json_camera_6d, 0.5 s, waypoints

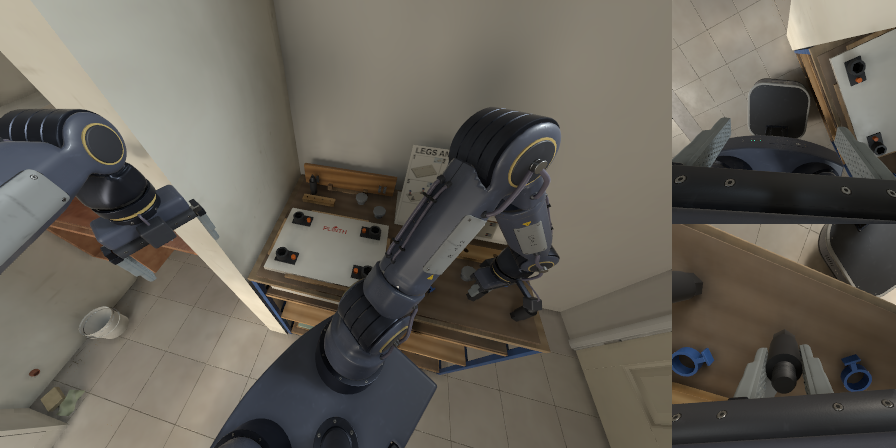R 416 193 651, 1 61 79, -98 17 -12, 32. L -285 52 416, 0 62 79, 69 -57 45, 110. Base. Head -46 52. Camera 726, 0 -61 -79
{"right": {"position": [0.416, 0.193, 0.651], "rotation": [0.212, 0.772, -0.599, -0.977, 0.173, -0.123], "gripper": 0.032}, "left": {"position": [-0.285, 0.052, 0.416], "rotation": [-0.725, -0.543, 0.424, 0.689, -0.572, 0.446], "gripper": 0.110}, "base": [0.000, 0.000, 0.000], "head": [-0.811, 0.909]}

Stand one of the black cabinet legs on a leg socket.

{"right": {"position": [0.232, 0.119, 0.696], "rotation": [-0.050, 0.790, -0.611, -0.999, -0.038, 0.032], "gripper": 0.024}, "left": {"position": [-0.285, 0.052, 0.416], "rotation": [-0.725, -0.543, 0.424, 0.689, -0.572, 0.445], "gripper": 0.110}, "base": [0.000, 0.000, 0.000], "head": [-0.810, 0.908]}
